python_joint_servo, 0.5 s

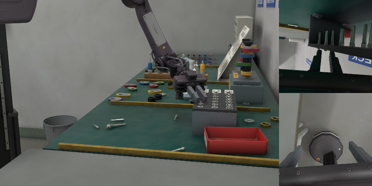R joints -8 1 -2 112 3 -104 24, 404 -215 1004, 0 0 -100, -41 -91 0, 110. L joints 38 74 -118 58 63 16 104, 453 567 1013, 91 -24 -34, 26 97 1, 18. Torso joints 946. Base. Camera 1348 -226 1311, -83 51 -23, 53 85 -1
right.servo_j([-0.142, 0.017, -0.040, 1.954, 0.048, -1.812, 0.423])
right.gripper.move(0.110)
left.servo_j([0.668, 1.293, -2.061, 1.015, 1.094, 0.283, 1.813])
left.gripper.move(0.018)
torso.move(0.946)
base.move(0.000, 0.000, 0.000)

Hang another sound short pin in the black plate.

right.servo_j([-0.141, 0.017, -0.041, 1.952, 0.048, -1.812, 0.423])
left.servo_j([0.989, 1.677, -2.021, 1.464, 0.390, 0.428, 1.282])
left.gripper.move(0.027)
